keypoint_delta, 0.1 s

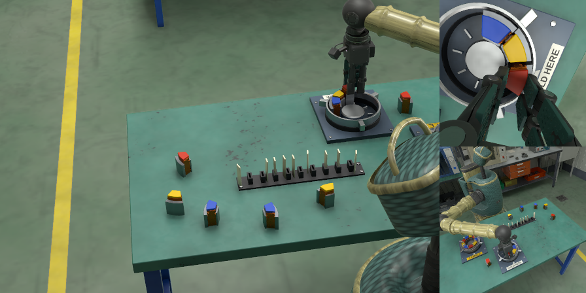R 319 1147 1738, 0 100 0, -13 0 99, 23. Base. Camera 1234, -4 61 79, 100 6 0

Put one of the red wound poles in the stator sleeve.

R500504499496500523501500479
